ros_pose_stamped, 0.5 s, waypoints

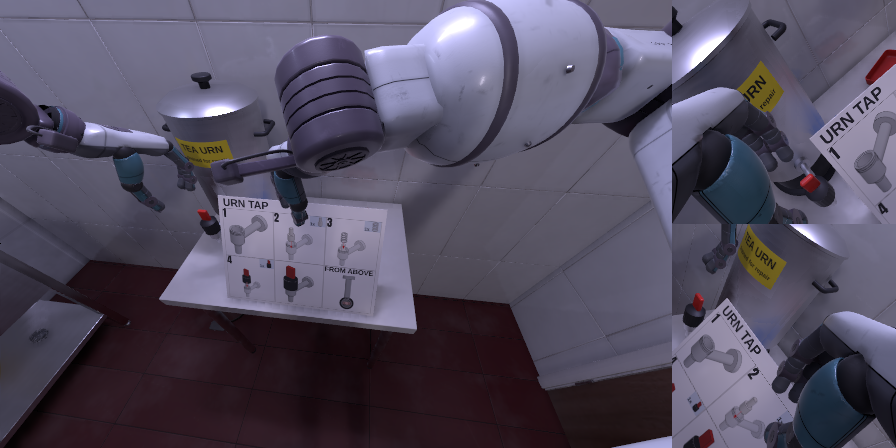R 521 30 334, 5 3 -100, 96 28 6, 32, tips 22 32 153, 33 84 154, 9 85 154. L 622 298 317, -1 0 -100, -89 45 1, 54, tips 22 -21 153, 34 -95 154, 9 -95 154. Base. Camera 201 -9 629, 67 -8 -74, -12 -99 0
right_pose: {position: {x: 0.5211, y: 0.0300, z: 0.3345}, orientation: {x: 0.599, y: 0.800, z: 0.027, w: 0.012}}
right_gripper: {position: 0.0320}
right_thumb: {thumb_x: 0.0220, thumb_y: 0.0321, thumb_z: 0.1526}
right_index: {index_x: 0.0335, index_y: 0.0842, index_z: 0.1543}
right_middle: {middle_x: 0.0093, middle_y: 0.0847, middle_z: 0.1541}
left_pose: {position: {x: 0.6216, y: 0.2983, z: 0.3175}, orientation: {x: 0.526, y: -0.850, z: -0.002, w: 0.002}}
left_gripper: {position: 0.0537}
left_thumb: {thumb_x: 0.0217, thumb_y: -0.0209, thumb_z: 0.1532}
left_index: {index_x: 0.0336, index_y: -0.0948, index_z: 0.1544}
left_middle: {middle_x: 0.0095, middle_y: -0.0952, middle_z: 0.1544}
base: {forward: 0.0000, left: 0.0000, turn_left: 0.000}

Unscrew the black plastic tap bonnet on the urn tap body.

right_pose: {position: {x: 0.5206, y: 0.0290, z: 0.3346}, orientation: {x: 0.599, y: 0.800, z: 0.026, w: 0.012}}
right_gripper: {position: 0.0367}
right_thumb: {thumb_x: 0.0213, thumb_y: 0.0294, thumb_z: 0.1532}
right_index: {index_x: 0.0332, index_y: 0.0861, index_z: 0.1547}
right_middle: {middle_x: 0.0093, middle_y: 0.0867, middle_z: 0.1545}
left_pose: {position: {x: 0.6446, y: 0.2886, z: 0.2670}, orientation: {x: 0.497, y: -0.868, z: -0.003, w: 0.002}}
left_gripper: {position: 0.0544}
left_thumb: {thumb_x: 0.0218, thumb_y: -0.0204, thumb_z: 0.1532}
left_index: {index_x: 0.0340, index_y: -0.0951, index_z: 0.1545}
left_middle: {middle_x: 0.0096, middle_y: -0.0955, middle_z: 0.1545}
base: {forward: 0.0000, left: 0.0001, turn_left: 0.000}
